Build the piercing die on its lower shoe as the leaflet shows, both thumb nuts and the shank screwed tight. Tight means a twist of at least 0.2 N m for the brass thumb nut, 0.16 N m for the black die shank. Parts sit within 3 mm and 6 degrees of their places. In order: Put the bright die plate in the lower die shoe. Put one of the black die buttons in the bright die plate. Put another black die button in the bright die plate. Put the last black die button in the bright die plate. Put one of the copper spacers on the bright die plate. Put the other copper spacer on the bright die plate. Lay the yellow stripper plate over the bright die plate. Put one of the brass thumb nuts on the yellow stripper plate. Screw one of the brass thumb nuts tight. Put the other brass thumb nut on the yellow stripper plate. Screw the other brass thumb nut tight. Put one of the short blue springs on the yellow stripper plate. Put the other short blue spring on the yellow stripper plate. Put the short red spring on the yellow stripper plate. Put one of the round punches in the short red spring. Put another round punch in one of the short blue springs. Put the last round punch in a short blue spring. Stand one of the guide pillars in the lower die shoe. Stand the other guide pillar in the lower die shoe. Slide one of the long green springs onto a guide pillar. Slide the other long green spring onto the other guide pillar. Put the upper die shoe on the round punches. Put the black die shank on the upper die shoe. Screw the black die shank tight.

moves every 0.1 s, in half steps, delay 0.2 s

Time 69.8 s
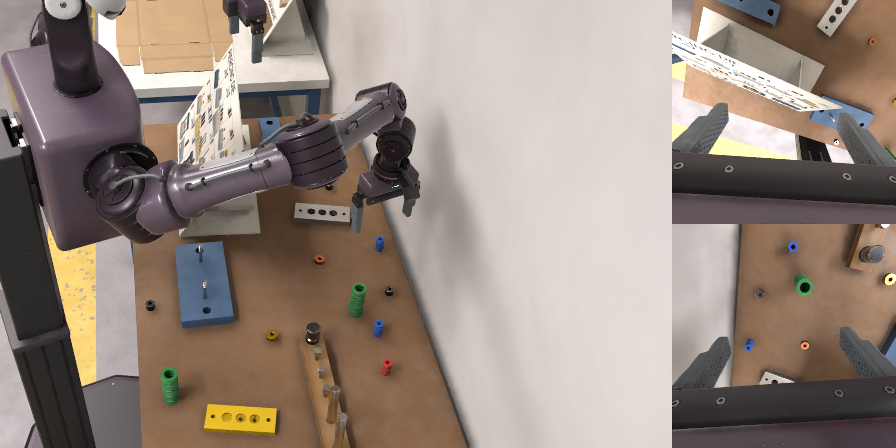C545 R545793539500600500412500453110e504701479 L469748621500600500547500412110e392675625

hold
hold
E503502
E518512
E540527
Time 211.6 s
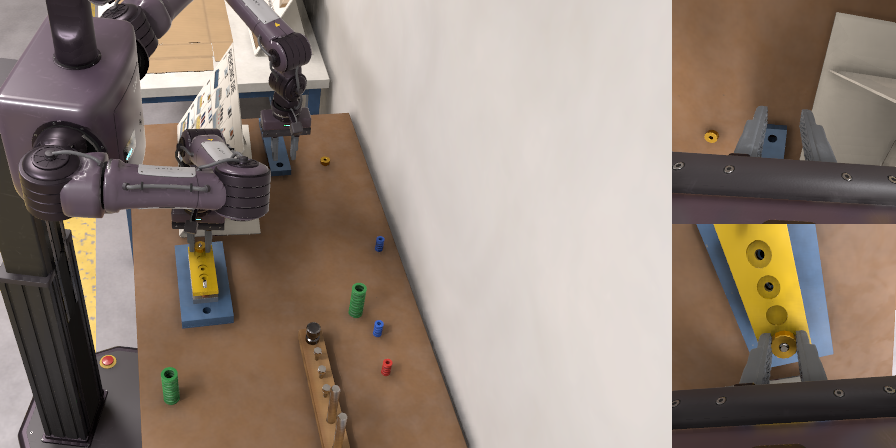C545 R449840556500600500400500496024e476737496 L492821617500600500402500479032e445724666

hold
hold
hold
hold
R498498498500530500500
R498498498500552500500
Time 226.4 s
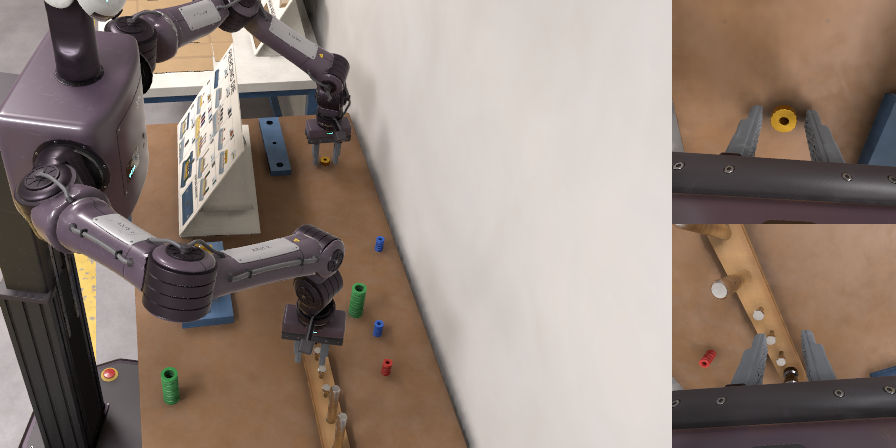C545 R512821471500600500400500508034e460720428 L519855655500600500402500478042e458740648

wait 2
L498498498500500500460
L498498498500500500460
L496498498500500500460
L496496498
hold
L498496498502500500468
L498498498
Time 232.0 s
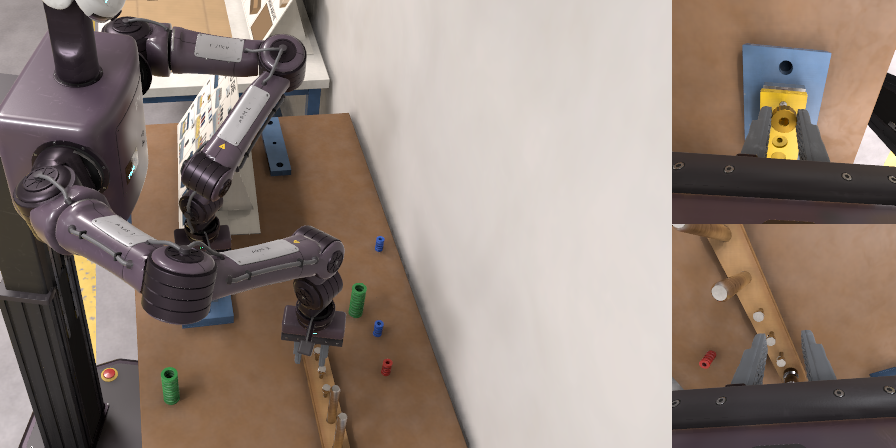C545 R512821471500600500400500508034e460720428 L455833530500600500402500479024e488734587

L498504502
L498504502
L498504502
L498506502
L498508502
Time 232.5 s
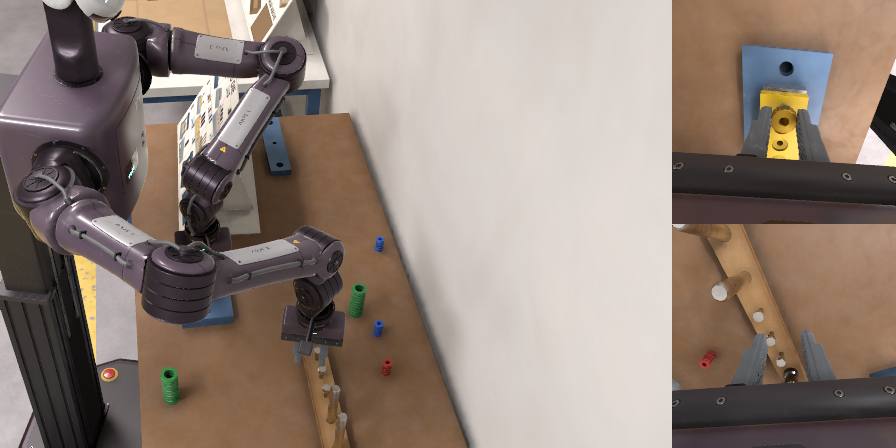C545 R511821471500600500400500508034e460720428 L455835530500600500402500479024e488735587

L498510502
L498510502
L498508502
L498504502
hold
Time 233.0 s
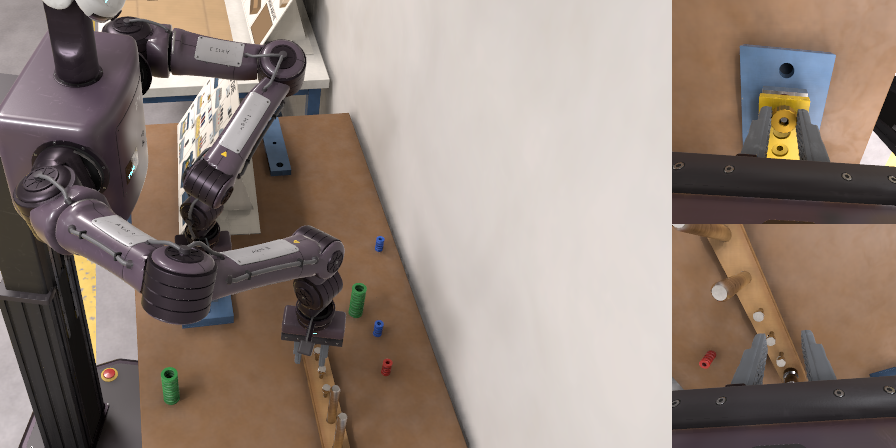C545 R512821471500600500400500508034e460720428 L455838530500600500402500479024e488737587

L498500502
hold
L498500502500504500500
L498500502500540500500
Re504504504 L498500502500584500500e501474484
L498500502500604498500
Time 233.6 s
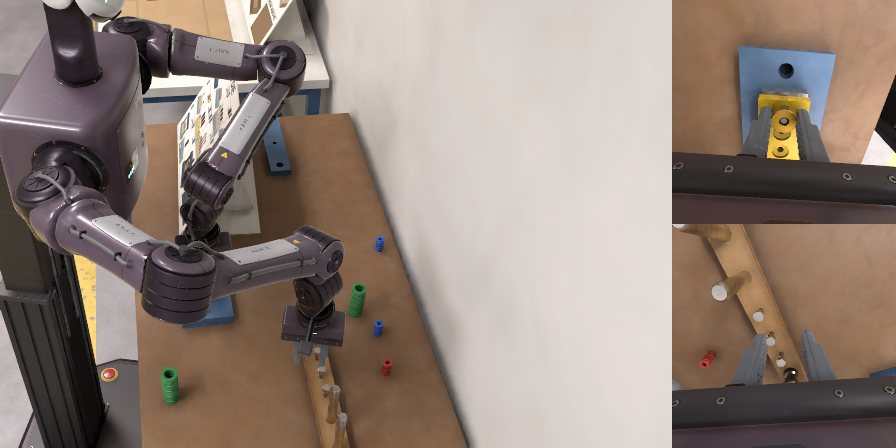C545 R512821471500600500400500508034e460720428 L455838530500600500400500492024e488736586

L498500502500606498500
L498500502500606500500e496470480
L498500502500608500500
L498500502500608500500
L498500502500608500500e494466478
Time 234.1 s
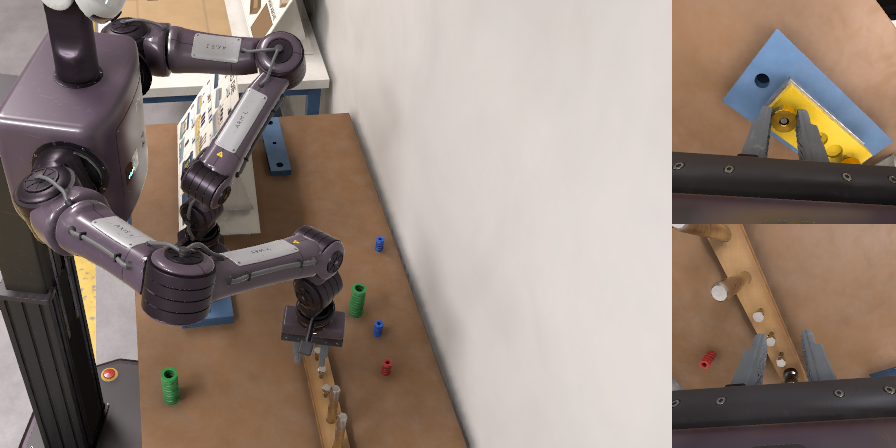C545 R511822471500600500400500508034e460720428 L455838530500600500433500574023e488729582

L498500502498608500500
L498500502498606500500
L498500502500606500500e490470477
L498500502500608500500
L496500502498608500500e486466473
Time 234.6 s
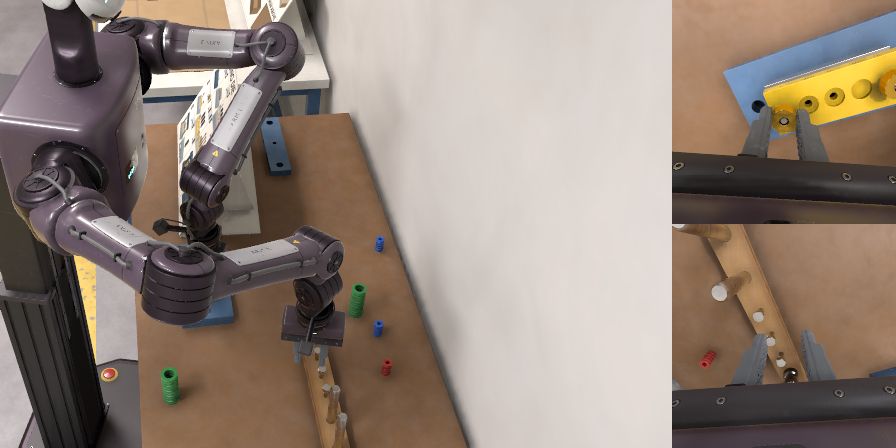C545 R512821471500600500400500508034e460720428 L455838530500600500539500592023e485718575

L498500502498606500500e491484485
L496500502500606500500e498494496
L498500502498606500500e500502504
L498500502498608500500e500500502
L498500502500608500500e502504504
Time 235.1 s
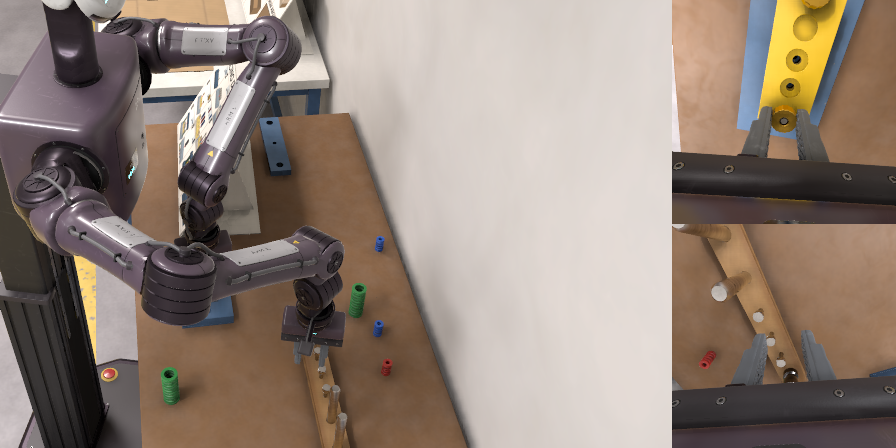C545 R512821471500600500400500508034e460720428 L455838530500600500597500523023e483714571

L498500502500606500500e500500500
L498500502500606500500e502500504
L498500502500608500500e502504504
L498500502500608500500e502500504
L498500502500608500500e502504504
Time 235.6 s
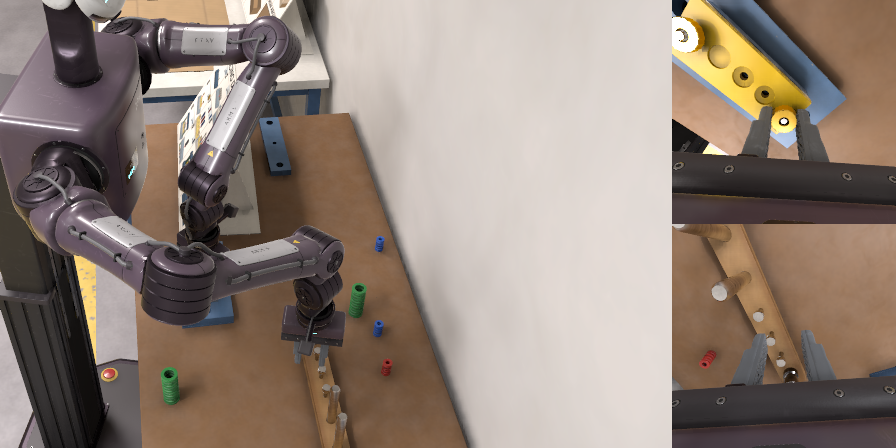C545 R511821471500600500400500508034e460720428 L455838530500600500562500422023e483714571

L498500502500602500500
L498500502500564500500e498494496
L498500502500524500500
hold
hold
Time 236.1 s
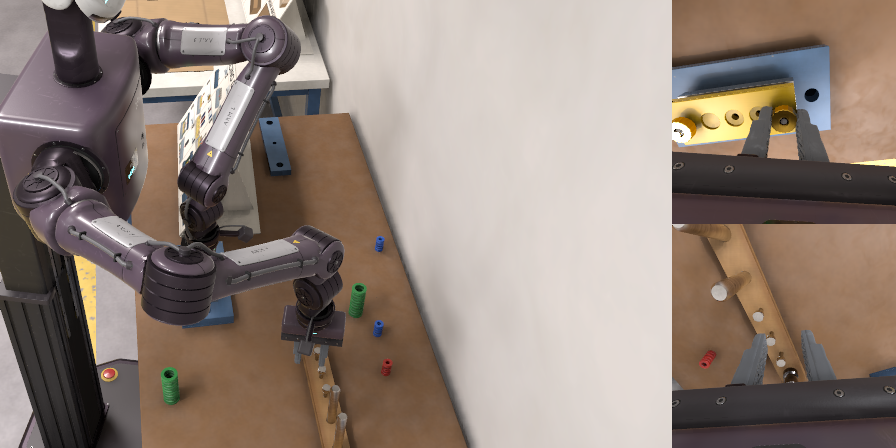C545 R511821471500600500400500508034e460720428 L455838530500600500496500400023e483713570

L498500502500496500511
L498500502500484500500
L498500502500448500500
L498500502500412500500
L498500502500396500500
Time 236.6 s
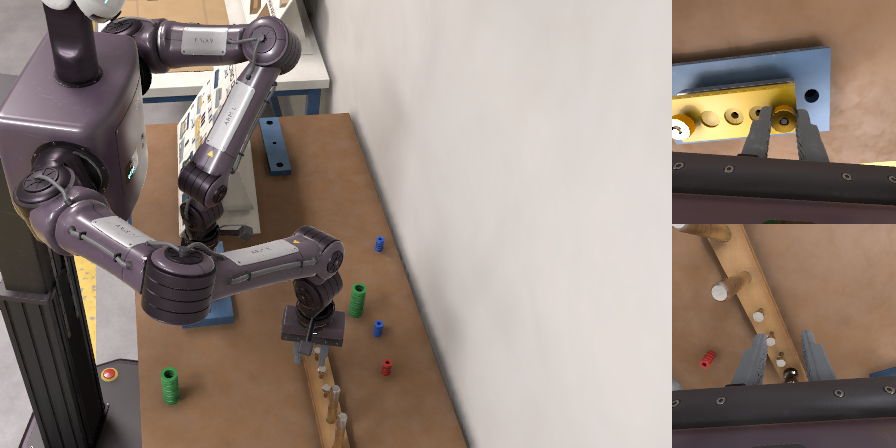C545 R511821471500600500400500508034e460720428 L455838530500600500507500400024e483714571

L498500502500392500500
L498500502500392500500
L496498500500392500500
L496498500500392500500
L498500502500392500500e504528518
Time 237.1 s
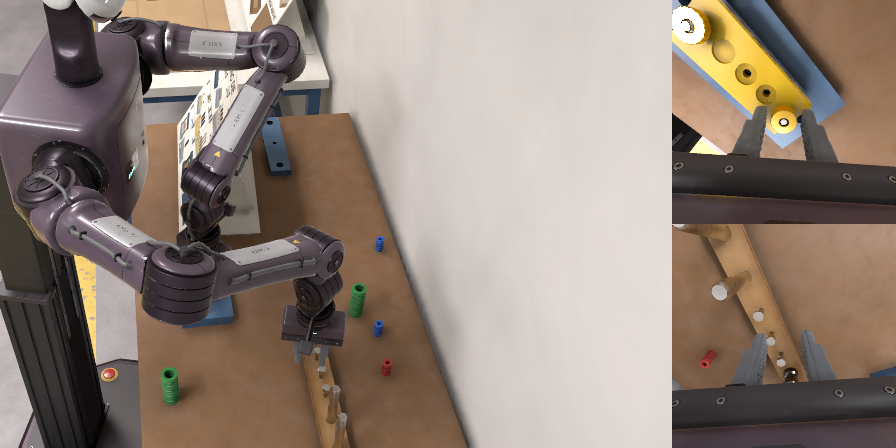C545 R512821471500600500400500508034e460720428 L455839530499600500588501452034e487723578

L498500502500392498500
L498500502500394498500
L498498502500394500500
L498500502500392500500
L498500502500392500500
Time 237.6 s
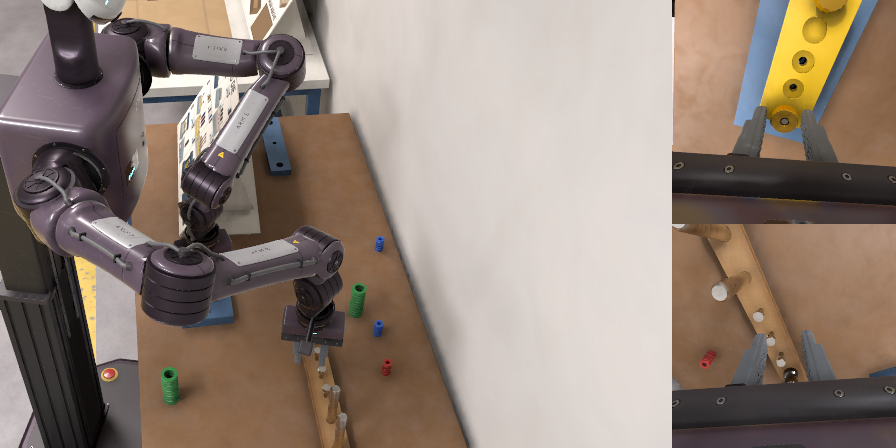C545 R511821471500600500400500508034e460720428 L455839530500600500586500551034e488731584

L498500502500392500500
L498498502500392500500e497524512
L498498502500392500500
L498500500500392500500e500500500
L498500502502392500500
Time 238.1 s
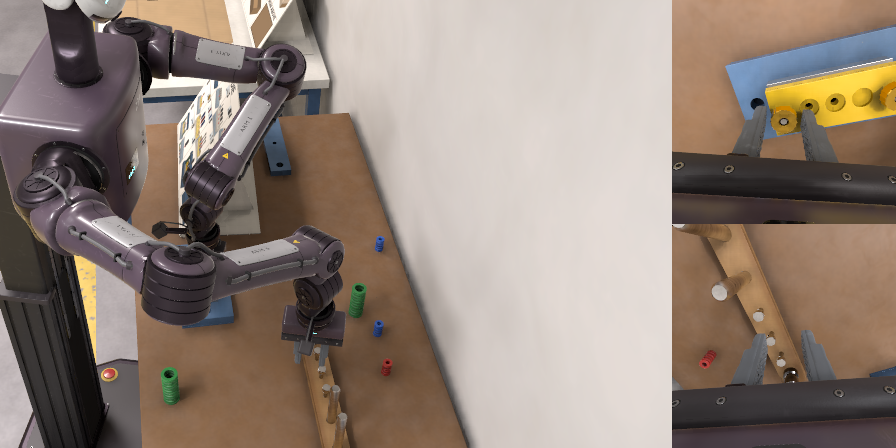C545 R512821471500600500400500508034e460720428 L455838530500600500499500600034e488740588

L498498502502394500500e500498496
R498498502 L496500502500392500500e500496498
L496500502500392500500e500500502
L498498502500400500500e500492498
L498498502500438500500
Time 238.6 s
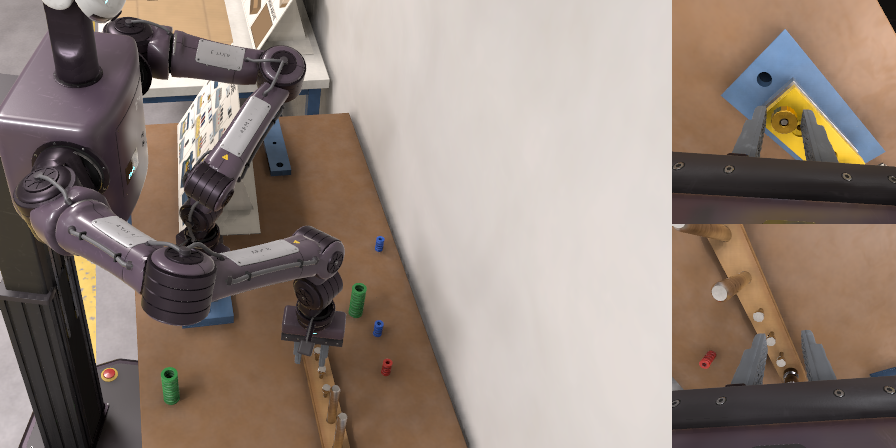C545 R512821471500600500400500508034e460720428 L455839530500600500409500540034e488741588

hold
L498500502
hold
L498498502500500500466
L498498502500504500500
L498500502500514500500
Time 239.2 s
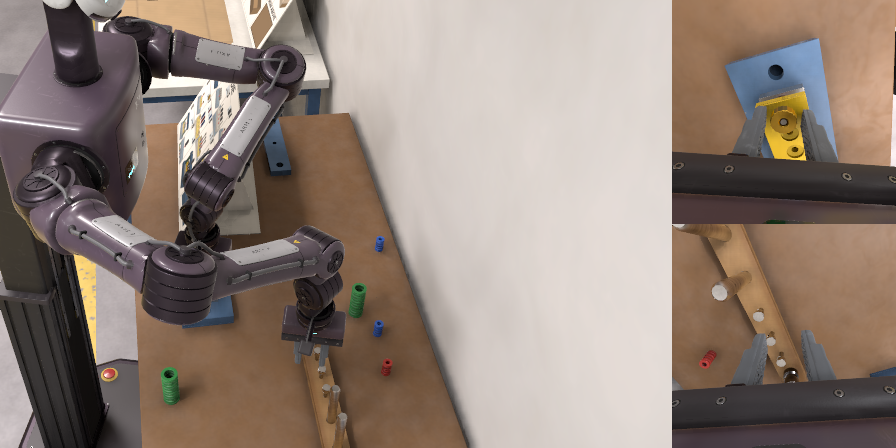C545 R512821471500600500400500508034e460720428 L455839530500600500401500514034e488740588

L498500502500550500500
L498500502498590500500e501470490
L498500502498606500500
L498500502500608498500
L498500502500608498500
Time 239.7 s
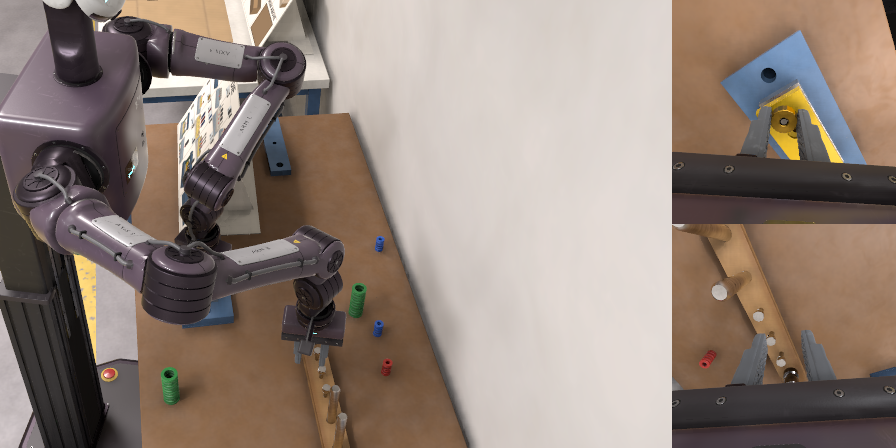C545 R511822471500600500400500508034e460720428 L455839530500600500419500559025e488735586

L498500502500608500500e499464484
L498500502500608500500
L498500502500608500500
L498500502498608500500
L498500502498608500500e492466481
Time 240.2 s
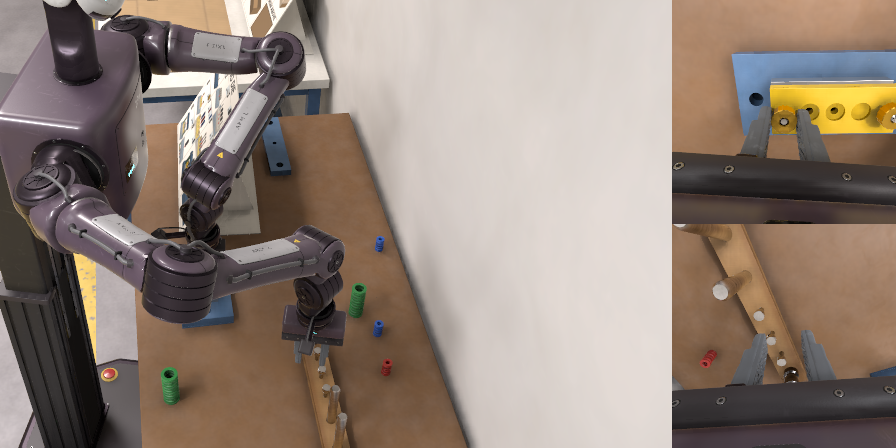C545 R512821471500600500400500508034e460719428 L455839530500600500510500600025e487726580

L498500502500608500500
L498500502500608500500
L498500502500608500500
L498500502498608500500e486466473
L498500502498608500500e486470477
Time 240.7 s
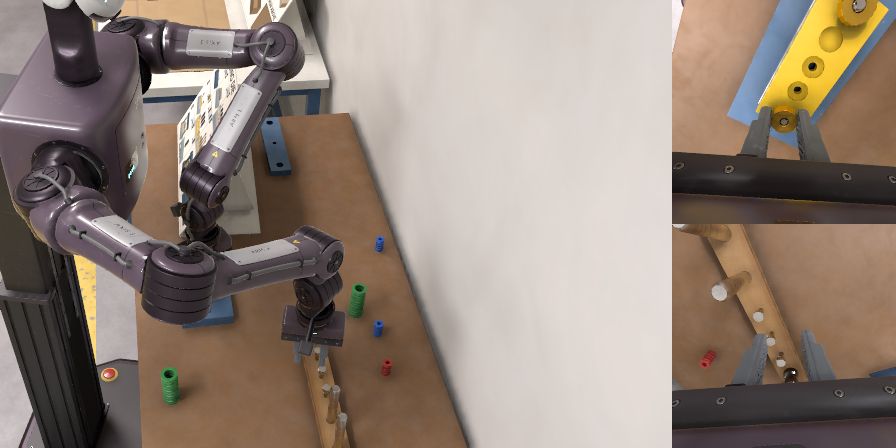C545 R511821471500600500400500508034e460720428 L455839530500600500591500542025e485718574

L498500502500608500500e495492492
L498500502500606500500e502506504
L498500502500606500500e502502502
L496500502500608500500e502504504
L496500502498608500500
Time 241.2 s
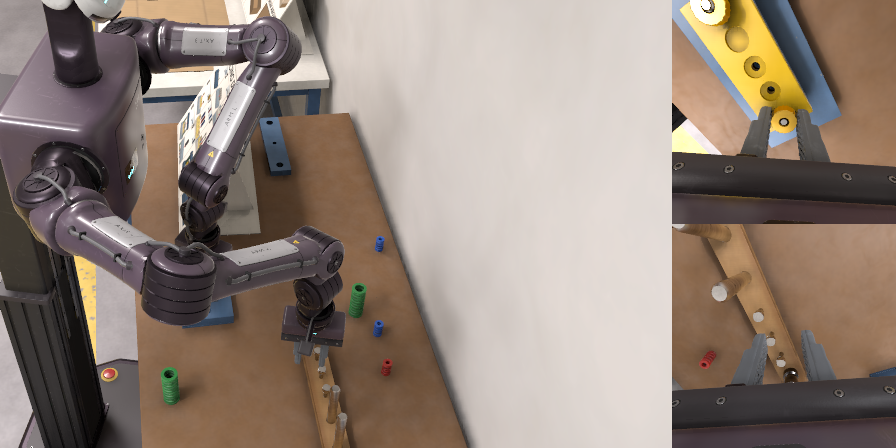C545 R512821471500600500400500508034e460720428 L455839530500600500588500452025e484714571

L498500502498608500500e500500502
L498500502500602500500e500500498
L498500502500562500500
L498500502500520500500
hold
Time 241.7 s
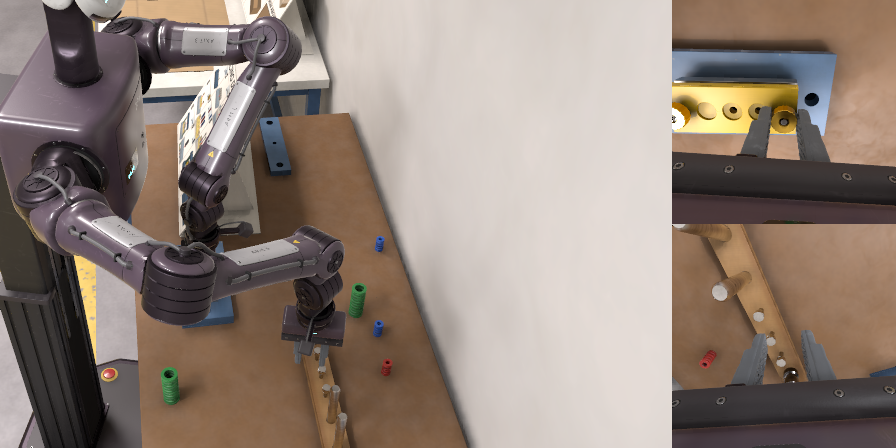C545 R512821471500600500400500508034e460720428 L455839530499600500505500400025e483713570

hold
L498500502500496500510
L498500502500486500500
L498500502500448500500
L498500502500410500500
